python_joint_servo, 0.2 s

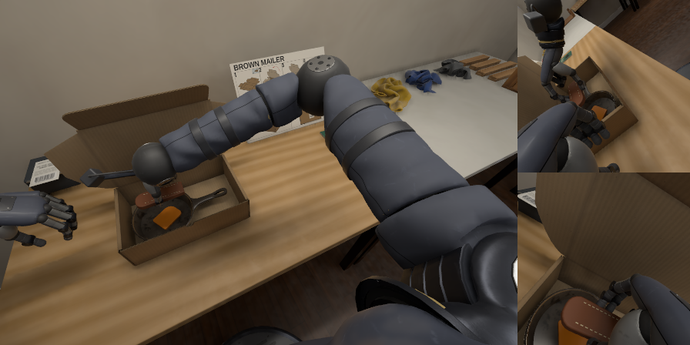R joints 96 14 -108 101 53 -68 106, 542 50 916, 0 16 -99, 100 -5 0, 41, tips 15 20 124, 24 75 126, 6 76 125, -10 43 55, -22 42 51. L joints 44 46 -26 93 93 -99 -60, 497 262 943, 0 0 -100, 5 100 0, 33, tips 14 -23 124, 20 -71 125, 4 -71 125, -13 -72 122, -28 -74 109. Torso joints 669. Base. Head -26 48. Camera 121 -34 1379, 60 -29 -74, -44 -90 0
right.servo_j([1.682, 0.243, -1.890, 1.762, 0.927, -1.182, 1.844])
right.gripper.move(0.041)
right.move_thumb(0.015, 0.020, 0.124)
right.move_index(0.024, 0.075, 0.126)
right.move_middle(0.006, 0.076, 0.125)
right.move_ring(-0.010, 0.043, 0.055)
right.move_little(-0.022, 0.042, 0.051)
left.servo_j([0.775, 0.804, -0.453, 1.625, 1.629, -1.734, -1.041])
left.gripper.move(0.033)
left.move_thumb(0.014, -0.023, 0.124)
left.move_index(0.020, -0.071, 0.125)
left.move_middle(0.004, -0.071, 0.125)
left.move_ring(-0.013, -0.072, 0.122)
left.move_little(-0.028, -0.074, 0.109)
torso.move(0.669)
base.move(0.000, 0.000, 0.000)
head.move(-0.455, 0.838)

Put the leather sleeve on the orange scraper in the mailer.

right.servo_j([1.601, 0.211, -1.917, 1.691, 0.848, -1.114, 1.826])
right.gripper.move(0.026)
right.move_thumb(0.017, 0.036, 0.120)
right.move_index(0.023, 0.061, 0.123)
right.move_middle(0.006, 0.073, 0.124)
right.move_ring(-0.010, 0.044, 0.055)
right.move_little(-0.021, 0.042, 0.050)
left.gripper.move(0.034)
left.move_thumb(0.015, -0.023, 0.125)
